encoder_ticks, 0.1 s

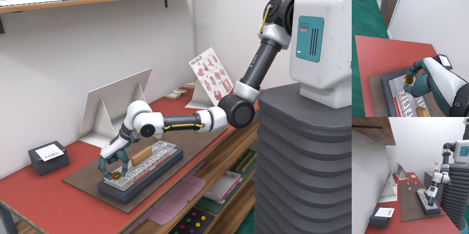R joints 27 -2 73 -11 -64 15, 592 -237 87, -1 0 -100, 98 -22 -1, 27, tips 16 27 124, 24 68 125, 7 69 125, -10 41 58, -22 41 52. Torso joints 444. Base. Camera 641 618 637, -28 -87 -40, -94 33 -7
2350,2024,2881,1924,1319,2213,27,16,27,124,24,68,125,7,69,125,-10,41,58,-22,41,52,444,0,0,2048

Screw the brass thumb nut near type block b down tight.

2368,2094,2893,2196,1287,1872,26,16,27,124,24,67,125,7,68,125,-10,41,57,-22,41,52,444,0,0,2048
